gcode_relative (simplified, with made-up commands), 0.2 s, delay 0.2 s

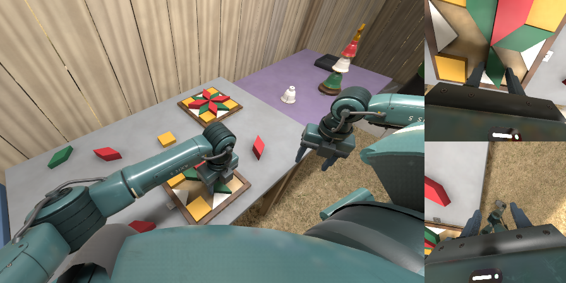R 258 -440 94, 0 0 -100, -77 -64 0, 63. L 346 -175 28, -1 0 -100, 23 -97 0, 47. Base. Head -26 48. Camera 100 -35 543, 60 -30 -74, -44 -90 0

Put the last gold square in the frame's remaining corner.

T2 G91 G1 X-1.3 Y4.3 Z27.9
